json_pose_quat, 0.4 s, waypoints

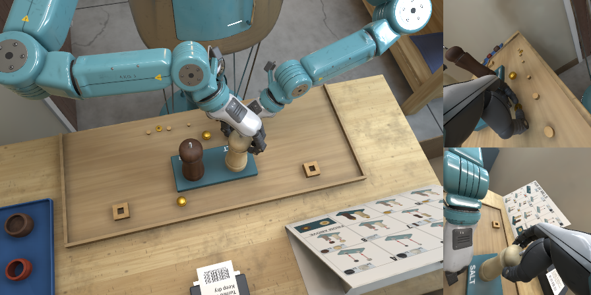R 446 -16 167, 4 2 -100, 70 71 4, 47, tips 15 15 124, 24 76 125, 6 77 126. L 354 25 7, 0 -2 -100, -25 97 -2, 7, tips 18 -30 106, 19 -61 107, 6 -43 74. Base. Camera 735 -155 819, -39 13 -91, 24 97 4
{"right": {"position": [0.446, -0.016, 0.167], "rotation": [0.013, 0.377, 0.926, 0.015], "gripper": 0.047, "thumb": [0.015, 0.015, 0.124], "index": [0.024, 0.076, 0.125], "middle": [0.006, 0.077, 0.126]}, "left": {"position": [0.354, 0.025, 0.007], "rotation": [0.000, 0.127, -0.992, 0.008], "gripper": 0.007, "thumb": [0.018, -0.030, 0.106], "index": [0.019, -0.061, 0.107], "middle": [0.006, -0.043, 0.074]}, "base": [0.000, 0.000, 0.000]}

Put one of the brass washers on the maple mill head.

{"right": {"position": [0.446, -0.016, 0.190], "gripper": 0.061, "thumb": [0.016, 0.010, 0.124], "index": [0.024, 0.085, 0.125], "middle": [0.006, 0.085, 0.125]}, "left": {"position": [0.354, 0.026, 0.005], "rotation": [0.001, 0.128, -0.992, 0.007], "gripper": 0.004, "thumb": [0.017, -0.033, 0.106], "index": [0.018, -0.058, 0.107], "middle": [0.006, -0.043, 0.073]}}
